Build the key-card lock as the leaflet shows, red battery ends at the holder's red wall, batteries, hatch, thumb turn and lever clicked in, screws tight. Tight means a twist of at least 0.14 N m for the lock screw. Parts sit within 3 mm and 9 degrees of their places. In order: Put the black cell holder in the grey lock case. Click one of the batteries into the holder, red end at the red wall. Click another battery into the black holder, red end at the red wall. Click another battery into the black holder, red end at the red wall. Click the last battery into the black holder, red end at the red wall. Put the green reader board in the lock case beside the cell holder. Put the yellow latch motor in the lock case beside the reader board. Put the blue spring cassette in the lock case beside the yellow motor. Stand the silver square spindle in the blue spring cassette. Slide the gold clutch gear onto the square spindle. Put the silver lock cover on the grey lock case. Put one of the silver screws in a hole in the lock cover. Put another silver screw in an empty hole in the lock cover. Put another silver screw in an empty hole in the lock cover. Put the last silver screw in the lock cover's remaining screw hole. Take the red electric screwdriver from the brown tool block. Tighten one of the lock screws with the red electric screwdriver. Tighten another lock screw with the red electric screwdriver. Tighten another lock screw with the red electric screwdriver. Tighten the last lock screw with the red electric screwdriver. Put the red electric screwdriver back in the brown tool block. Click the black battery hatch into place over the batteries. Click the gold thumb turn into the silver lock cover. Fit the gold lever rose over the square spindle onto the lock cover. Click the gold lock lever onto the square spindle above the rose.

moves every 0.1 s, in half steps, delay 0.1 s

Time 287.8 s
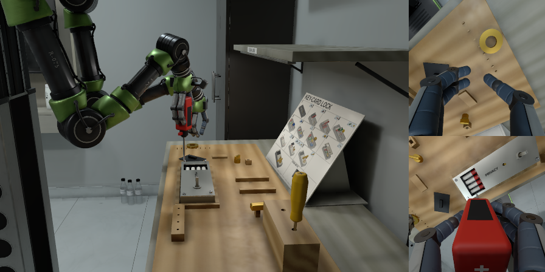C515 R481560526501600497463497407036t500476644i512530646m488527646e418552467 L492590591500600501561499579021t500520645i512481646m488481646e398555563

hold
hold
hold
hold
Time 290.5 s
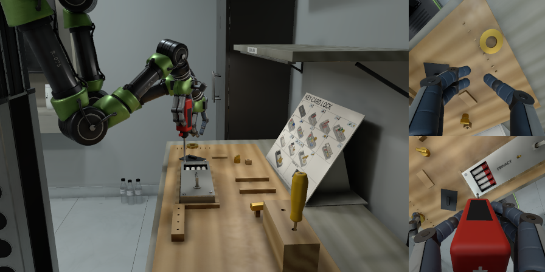C515 R481564534502600498462499407036t500476644i512530646m488527646e418551469 L492590591500600501561499579021t500520645i512481646m488481646e398555563

hold
R496516498
R496514498
R496514498
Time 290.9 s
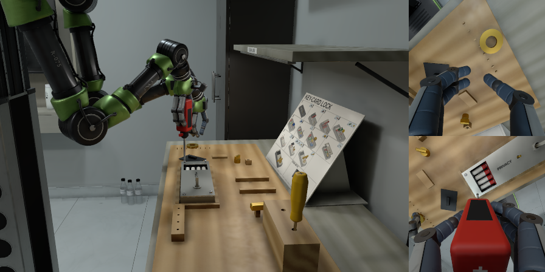C515 R481564534502600498462499407036t500476644i512530646m488527646e418552469 L492590591500600501561499579021t500520645i512481646m488481646e398555563

hold
R496514498
R496516498
hold
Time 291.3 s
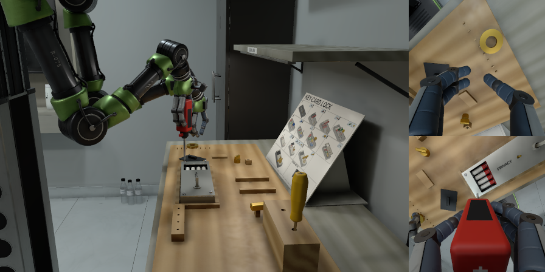C515 R481564534502600498462499407036t500476644i512530646m488527646e418552469 L492590591500600501561499579021t500520645i512481646m488481646e398555563

R496514498
hold
R496514498
R496516498
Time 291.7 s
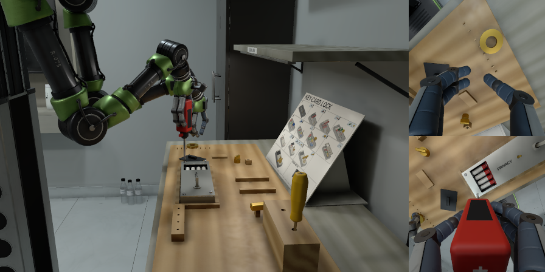C515 R481564534502600498462499407036t500476644i512530646m488527646e418552469 L492590591500600501561499579021t500520645i512481646m488481646e398555563

hold
hold
hold
hold
